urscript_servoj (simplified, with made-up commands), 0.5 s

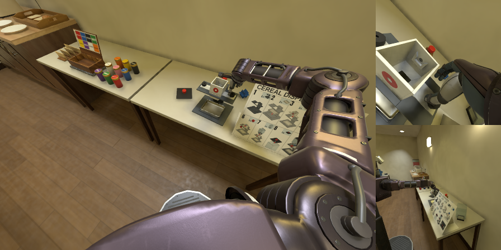R joints 91 58 -108 81 56 -59 76, 585 -387 183, 0 0 -100, 80 -60 0, 45, tips 17 7 105, 20 64 106, 6 65 105, -9 34 55, -19 34 49. Torso joints 690. Base. Camera 120 -20 640, 54 -14 -83, -25 -97 0
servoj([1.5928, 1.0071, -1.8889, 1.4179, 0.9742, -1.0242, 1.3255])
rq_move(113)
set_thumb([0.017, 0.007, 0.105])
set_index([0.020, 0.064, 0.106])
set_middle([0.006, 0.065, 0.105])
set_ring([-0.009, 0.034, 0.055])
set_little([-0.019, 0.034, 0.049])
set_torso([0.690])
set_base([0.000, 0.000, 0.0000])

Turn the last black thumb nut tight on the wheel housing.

servoj([1.5898, 1.0664, -1.8824, 1.4372, 0.9696, -1.0042, 1.2910])
rq_move(149)
set_thumb([0.013, 0.017, 0.104])
set_ring([-0.009, 0.033, 0.055])
set_little([-0.018, 0.034, 0.049])
set_base([0.000, 0.000, -0.0001])
